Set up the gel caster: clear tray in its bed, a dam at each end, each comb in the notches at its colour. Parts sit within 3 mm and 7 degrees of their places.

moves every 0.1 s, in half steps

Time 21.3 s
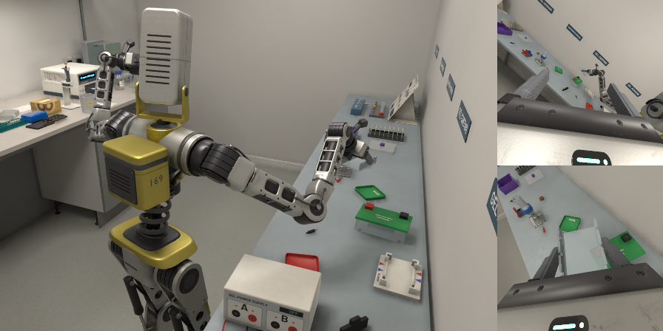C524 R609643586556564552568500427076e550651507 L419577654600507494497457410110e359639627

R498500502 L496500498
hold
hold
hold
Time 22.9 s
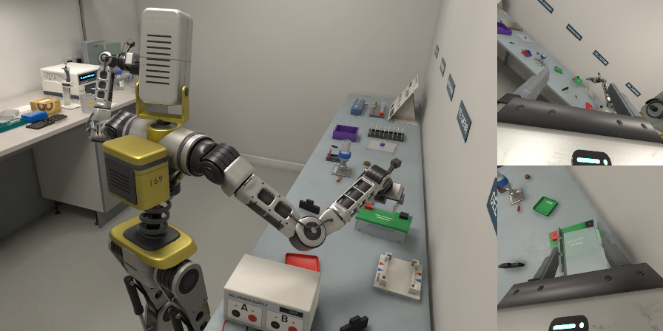C524 R627664548546564561582496442076e545653478 L419577654600507494497457410110e359639627

R518544412498488498500
R510546410498488498500e477508465
R502546408498488498500
R494544410498488498500
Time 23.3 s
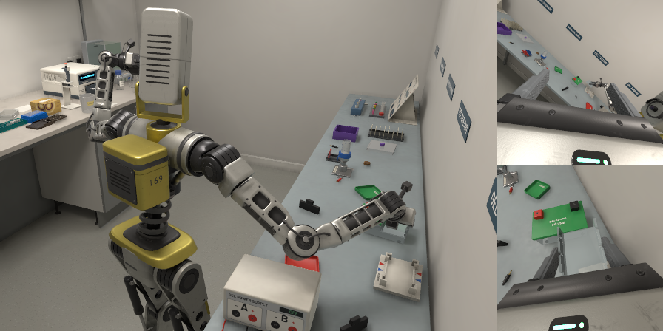C524 R629674528542564565586494450076e540654469 L419577654600507494497457410110e359639627

R492542410498488498500
R490544410498490500500
R488548416500490500500
R490550426500490498500
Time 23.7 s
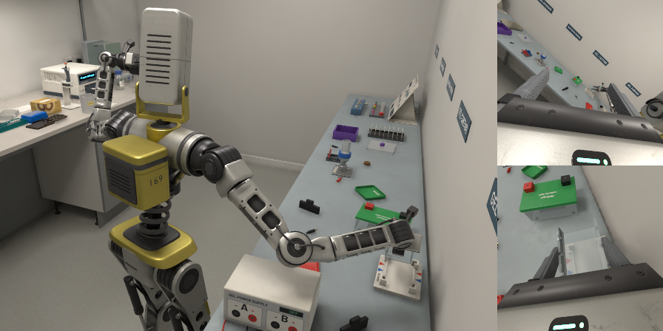C524 R626684509537564568590494457076e535655463 L419577653600507494497457410110e359639627

R495552454
R498550482498498500500
R500532496
R500510500
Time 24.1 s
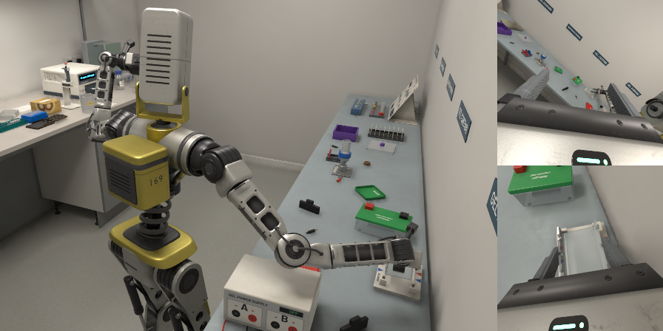C524 R626693505536564568591493459076e534657464 L419578654600507494497457410110e359639627

hold
hold
hold
R504498498
R508498496500498500500
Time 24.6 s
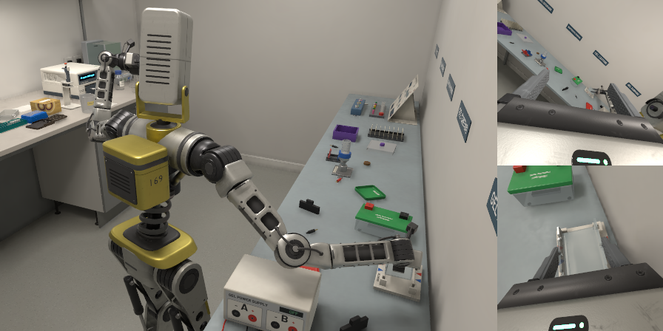C524 R626693505536564568591493459076e534657464 L419577654600507494497457410110e359639627

R506504498
R502508500
R500510500
R498508500
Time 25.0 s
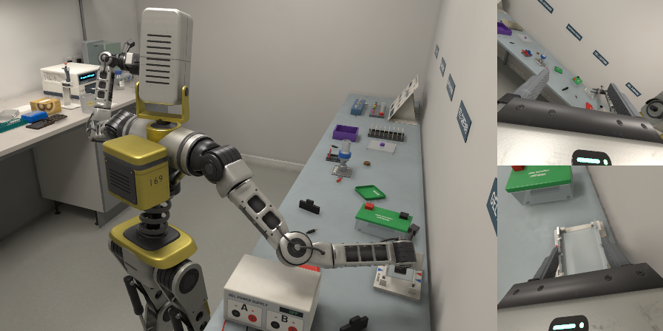C524 R627694504535564568591493460076e535656465 L419577654600507494497457410110e359639627

Re496510506
R498504500502500502500
R500508500504500506500
R500510500502500508500
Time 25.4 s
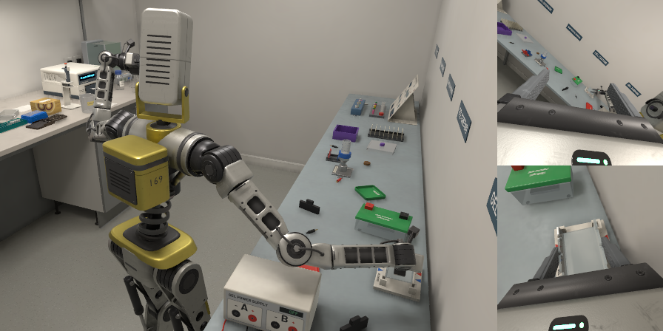C524 R627696504534564569591496459076e536657466 L419577654600507494497457410110e359639627

R500510500502500506500
R502510500502500506500
R500512500
R500510500
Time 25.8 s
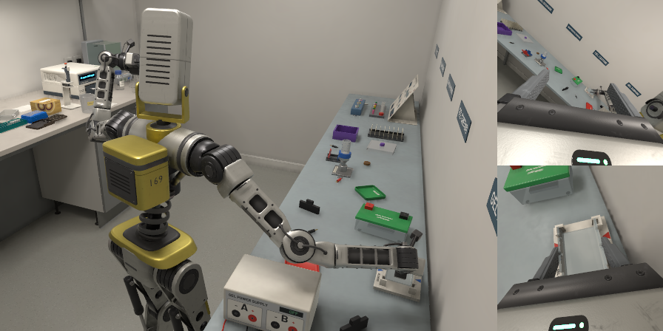C524 R627698504531564570591500459076e538657468 L419577654600507494497457410110e359639627

R500512500
R500510500
R500510500
hold
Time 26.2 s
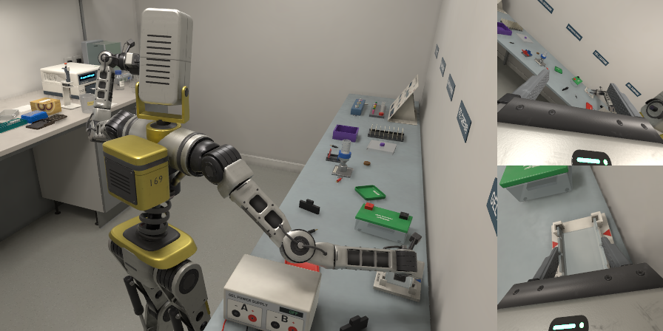C524 R627700504531564570591500459076e538657469 L419577654600507494497457410110e359639627

hold
hold
R500502500500500500516
hold
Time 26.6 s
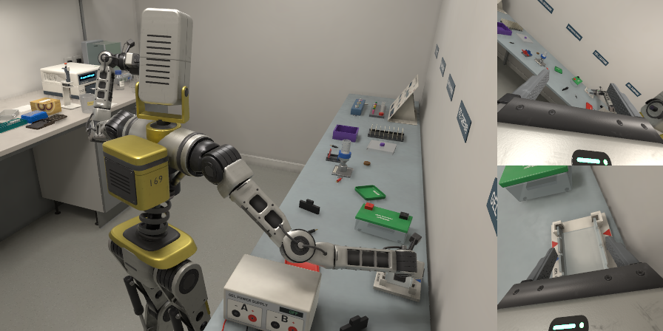C524 R627701504531564570591500459092e538657469 L419578654600507494497457410110e359639627

hold
hold
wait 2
R500470500
R494442494500502500495
